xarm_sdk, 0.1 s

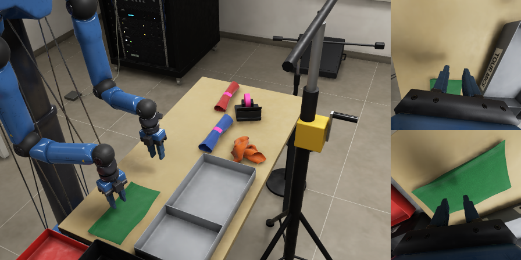R 409 -168 80, 5 0 -100, 28 96 2, 35. L 425 91 107, 8 0 -100, 100 -1 8, 32. Base. Camera 1189 -912 1165, -40 69 -60, 89 46 -6
right.set_servo_cartesian([408.9, -168.4, 80.3, 179.0, 2.5, 163.4])
right.set_gripper_position(321)
left.set_servo_cartesian([424.5, 90.6, 106.7, 175.2, 0.0, 89.7])
left.set_gripper_position(294)
base.move(0.0, 0.0, 0.0)

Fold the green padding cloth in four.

right.set_servo_cartesian([412.4, -159.8, 76.9, 179.5, 1.6, 170.7])
right.set_gripper_position(348)
left.set_servo_cartesian([424.2, 90.2, 106.9, 175.2, 0.0, 89.7])
